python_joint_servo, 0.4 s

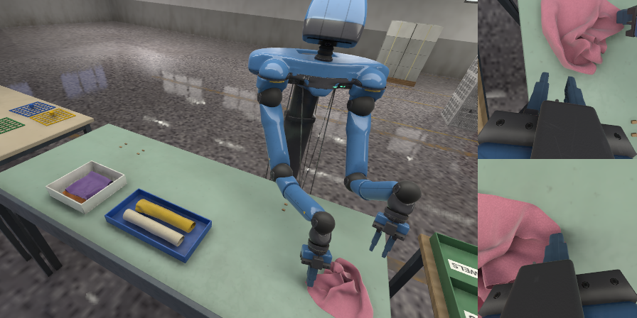R joints -18 38 67 -11 -81 27, 716 -49 18, 44 -6 -90, -15 -99 -1, 0. L joints 0 32 100 13 -109 -32, 651 172 139, 39 -21 -90, -60 -80 -8, 29. Torso joints 576. Base. Camera 1141 -347 824, -81 1 -58, -4 100 8
right.servo_j([-0.322, 0.656, 1.166, -0.197, -1.409, 0.469])
right.gripper.move(0.000)
left.servo_j([0.005, 0.563, 1.747, 0.221, -1.896, -0.553])
left.gripper.move(0.029)
torso.move(0.576)
base.move(0.000, 0.000, 0.000)

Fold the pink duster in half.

right.servo_j([-0.301, 0.553, 1.352, -0.195, -1.552, 0.505])
left.servo_j([0.004, 0.564, 1.746, 0.220, -1.896, -0.553])
